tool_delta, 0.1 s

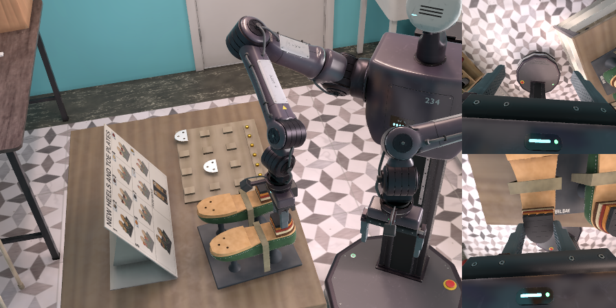R 33 1250 1110, 0 100 0, -27 0 96, 46. L 277 1132 905, 0 100 0, -90 0 43, 110. Base. Camera 2241, -5 67 74, 100 8 0

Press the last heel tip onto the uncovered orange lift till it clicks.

R500500500500500500510 L500500501 B500500500
